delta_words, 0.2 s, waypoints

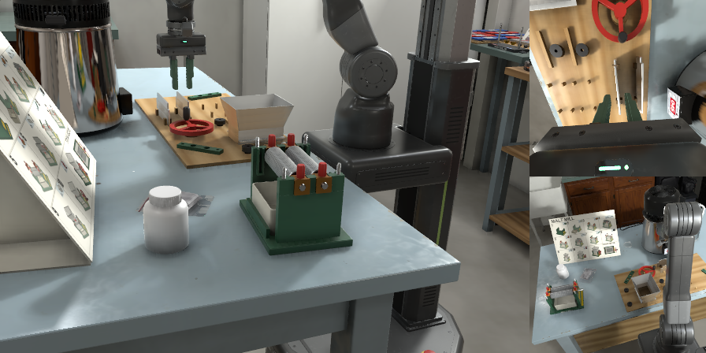R -195 331 1460, 0 100 0, -93 0 -37, 24. Base. Camera 1256, 1 36 93, 100 -3 0

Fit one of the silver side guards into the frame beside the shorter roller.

R down 14 cw 1 B500500500
